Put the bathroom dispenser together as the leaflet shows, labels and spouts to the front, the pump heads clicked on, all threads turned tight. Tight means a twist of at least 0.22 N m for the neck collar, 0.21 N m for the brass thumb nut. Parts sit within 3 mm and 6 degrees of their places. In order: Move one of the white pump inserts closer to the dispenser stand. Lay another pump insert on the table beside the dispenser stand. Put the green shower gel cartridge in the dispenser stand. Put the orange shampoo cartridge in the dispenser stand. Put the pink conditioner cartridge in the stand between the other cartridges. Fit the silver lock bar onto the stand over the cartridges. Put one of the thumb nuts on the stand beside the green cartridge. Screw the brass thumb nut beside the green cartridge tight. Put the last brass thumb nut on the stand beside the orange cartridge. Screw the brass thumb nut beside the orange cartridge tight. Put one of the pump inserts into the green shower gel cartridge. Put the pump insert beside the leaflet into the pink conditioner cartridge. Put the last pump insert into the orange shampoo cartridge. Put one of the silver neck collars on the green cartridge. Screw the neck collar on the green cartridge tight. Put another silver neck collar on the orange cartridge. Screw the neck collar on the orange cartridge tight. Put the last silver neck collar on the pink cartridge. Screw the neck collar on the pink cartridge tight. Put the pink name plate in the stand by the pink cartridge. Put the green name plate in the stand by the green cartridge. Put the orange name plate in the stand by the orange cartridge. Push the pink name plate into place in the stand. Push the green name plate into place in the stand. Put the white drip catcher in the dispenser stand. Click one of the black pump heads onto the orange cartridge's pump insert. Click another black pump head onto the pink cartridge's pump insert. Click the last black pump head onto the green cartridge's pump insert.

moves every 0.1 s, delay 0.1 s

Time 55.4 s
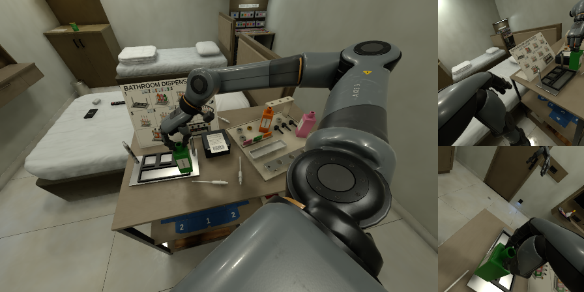C548 R464595335501600499402501480014t516531623i525563625m506559624r487542557e575533331 L343569286534594505485511402096t517513622i529394623m506393625r482393621e379561204 E462548

R484501550500502501500
R491503545
R495510530501501501500
R497515515501501500500t505524492i499483494m500492497r500501499
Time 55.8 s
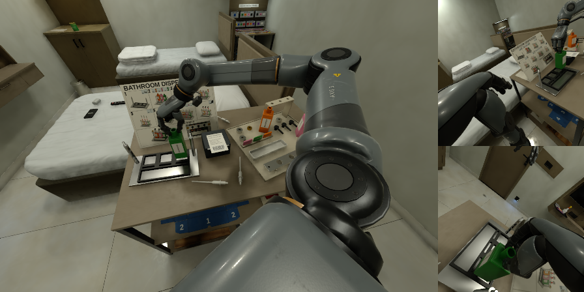C548 R457597354501600499402501482014t516531623i525563625m506559624r487542557e564538338 L343569286534594505485511402096t517513622i529394623m506393625r482393621e379561204 E462548

R499511505
hold
R500499500
hold
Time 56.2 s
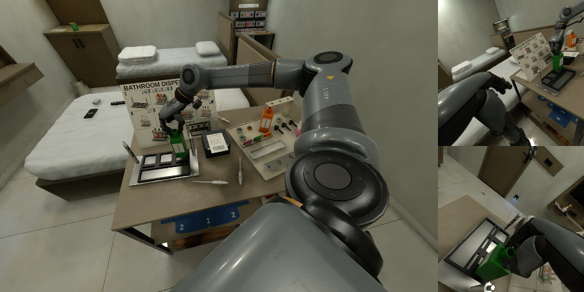C548 R456601357501600499401501483014t517531623i525563625m506559624r486543556e562540339 L343569286534594505485511402096t517513622i529394623m506393625r482393621e379561204 E462548

hold
R500505500500499502500
R500511500500498503500
R500513500500498502500
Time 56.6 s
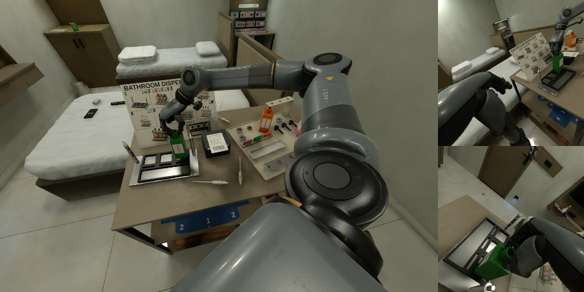C548 R456603357499600499402499482014t517531623i525563625m506559624r486543556e562540339 L343569287534594505485511402096t517513622i529394623m506393625r482393621e379561204 E462548

R500511500
R500507500
hold
hold
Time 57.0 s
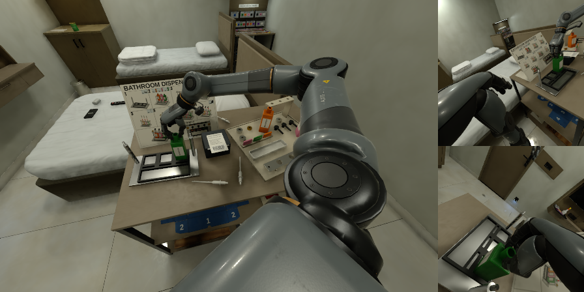C548 R456606357498600499402498481014t517531623i525563625m506559624r486543556e562543339 L343569287534594505485511402096t517513622i529394623m506393625r482393621e379561204 E462548

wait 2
Rt502512496i499491497m500496498
Rt500499500i500499500m500499500
Ri500501500m500501500
Rt500499500i500502500m500502500
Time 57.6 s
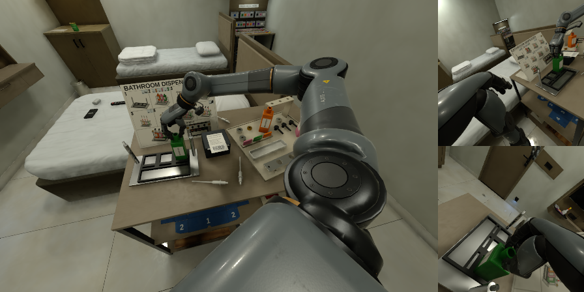C548 R456606357498600499402498481016t517529624i525564625m506559624r486543556e562543339 L343569287534594505485511402096t517513622i529394623m506393625r482393621e379561204 E462548

Rt500499500i500502500m500503500
Rt500498500i500503500m500503500
Rt500492500i501507499m500511500r500498504
R500500500t500490500i501510499m500516500r500497506
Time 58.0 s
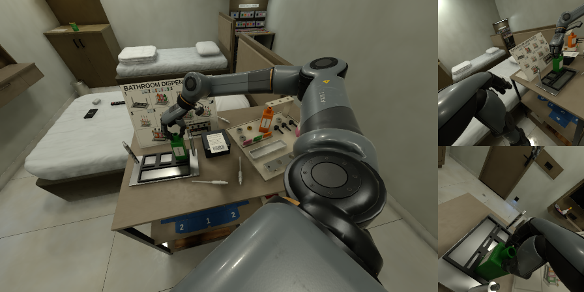C548 R456607357498600499402498481021t517527624i525567625m506563624r486543556e562543339 L343569287534594505485511402096t517513622i529394623m506393625r482393621e379561204 E462548

Rt500492500i501508499m500512500r500498508
Ri500504500m500505500
Rr500500505
hold
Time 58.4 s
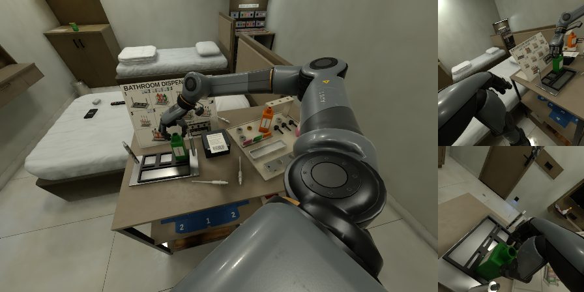C548 R456607357498600499402498481041t517519624i526576624m506576625r487540564e562543339 L343569287534594505485511402096t517513622i529394623m506393625r482393621e379561204 E462548

hold
hold
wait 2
R501494500
R502484500
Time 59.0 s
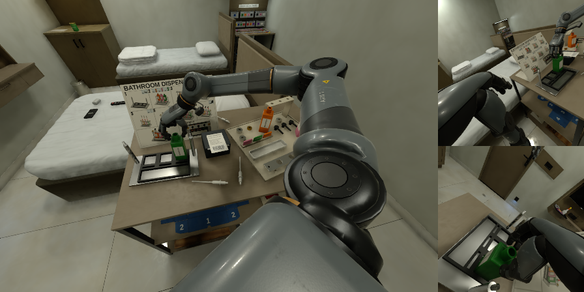C548 R456606357498600499402498481041t517518624i526576625m506575624r487540567e562543339 L343569287534594505485511402096t517513622i529394623m506393625r482393621e379561204 E462548

R508480504
R519482508500501500500
R533486514500502500500
R546490520500502500500
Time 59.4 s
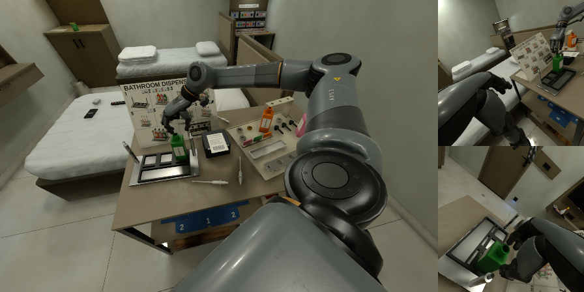C548 R462599360498600499402498482041t517518624i526576625m506575624r487540567e566540337 L343569287534594505485511402096t517513622i529394623m506393625r482393621e379561204 E462548

R553492524500502499500
R554493524499502499500
R554495524499502499500
R554498525500503499500
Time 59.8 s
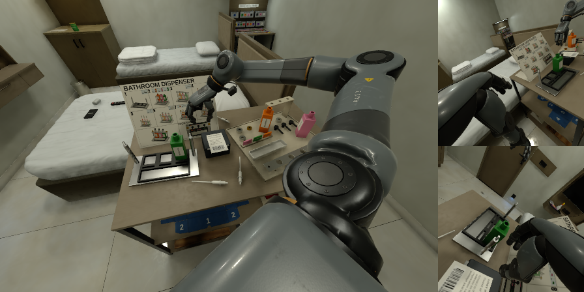C548 R485595370499600499401499485041t517518624i526576625m506575624r487540567e578537329 L343569287534594505485511402096t517513622i529394623m506393625r482393621e379561204 E462548

R554500525500503499500
R554501524500502499500
R554502524500502499500
R554504525500502499500
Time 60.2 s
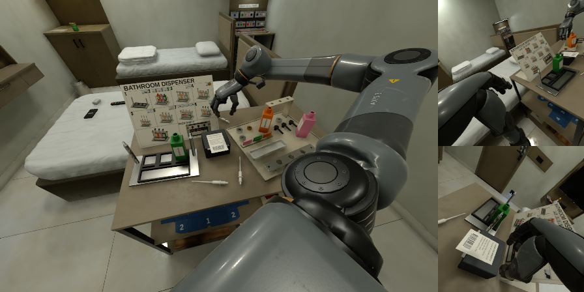C548 R509595381499600499401499489041t517518624i526576625m506575624r487540567e587534322 L343569287534594505485511402096t517513622i529394623m506393625r482393621e379561204 E462548

R554504525500502499500
R554504524500503499500
R554504524500503499500
R554503524500502499500
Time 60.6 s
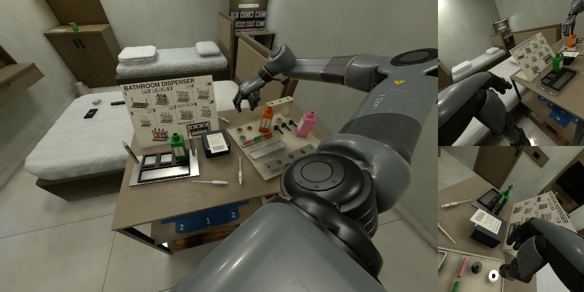C548 R533597392500600499400500493041t517518624i526576625m506575624r487540567e589533319 L343569287534594505485511402096t517513622i529394623m506393625r482393621e379561204 E462548

R553503524500502499500
R551503523500503499500
R543502520e491510511
R532502515500501499500e490509511
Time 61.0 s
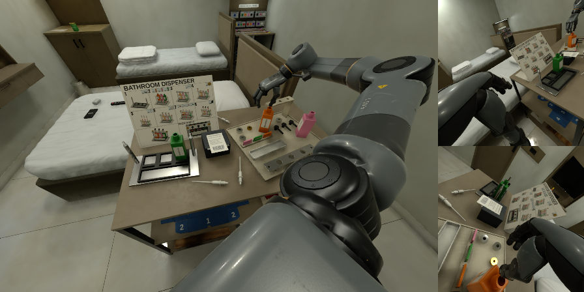C548 R556598402500600498400500496041t517518624i526575625m506575624r487540567e588537322 L343569286534594505485511402096t517513622i529394623m506393625r482393621e379561204 E462548

R519500509
R508501503
hold
hold
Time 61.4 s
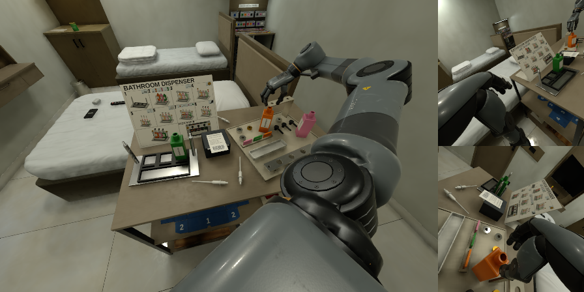C548 R563598406501600498400501497041t517518624i526575625m506575624r487540567e585540325 L343569286534594505485511402096t517513622i529394623m506393625r482393621e379561204 E462548

R500499500500501500500
hold
hold
hold
R500507500500499500500
